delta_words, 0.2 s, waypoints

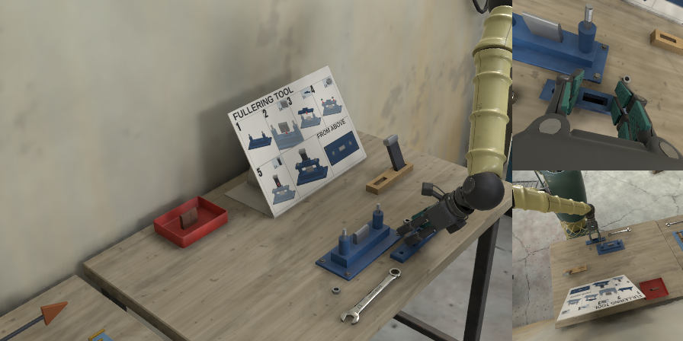R 340 947 1311, -49 74 46, 69 0 72, 56. Base. Camera 988, -3 50 86, 100 5 0

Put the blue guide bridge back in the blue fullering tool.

R left 1 up 5 tipaway 0 close 15 B500500500
